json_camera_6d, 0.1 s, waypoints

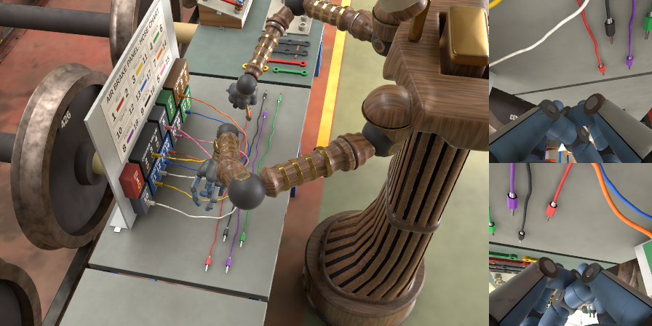R -16 -281 2281, -9 10 99, -83 -56 -2, 0, tips 0 28 134, -29 2 100, 0 28 179, -27 0 179. L -142 150 1907, -29 90 34, 92 17 34, 0, tips 0 -28 135, -29 -1 100, 0 -28 179, -27 0 179. Base. Camera 1705, -4 -64 -77
{"right": {"position": [-0.016, -0.281, 2.281], "rotation": [-0.552, 0.824, -0.130, -0.829, -0.559, -0.019], "gripper": 0.000, "thumb": [0.000, 0.028, 0.134], "index": [-0.029, 0.002, 0.100], "middle": [0.000, 0.028, 0.179], "ring": [-0.027, 0.000, 0.179]}, "left": {"position": [-0.142, 0.150, 1.907], "rotation": [-0.248, -0.410, 0.878, 0.924, 0.171, 0.341], "gripper": 0.000, "thumb": [0.000, -0.028, 0.135], "index": [-0.029, -0.001, 0.100], "middle": [0.000, -0.028, 0.179], "ring": [-0.027, 0.000, 0.179]}, "base": [0.000, 0.000, 0.000]}

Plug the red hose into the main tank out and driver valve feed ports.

{"right": {"position": [-0.010, -0.271, 2.298], "rotation": [-0.640, 0.765, -0.074, -0.768, -0.639, 0.045], "gripper": 0.000, "thumb": [0.000, 0.034, 0.121], "index": [-0.025, 0.000, 0.114], "middle": [0.000, 0.028, 0.179], "ring": [-0.027, 0.000, 0.179]}, "left": {"position": [-0.144, 0.205, 1.894], "rotation": [-0.363, -0.370, 0.855, 0.905, 0.078, 0.418], "gripper": 0.000, "thumb": [0.000, -0.034, 0.121], "index": [-0.025, 0.000, 0.113], "middle": [0.000, -0.028, 0.179], "ring": [-0.027, 0.000, 0.179]}, "base": [0.000, 0.000, 0.000]}
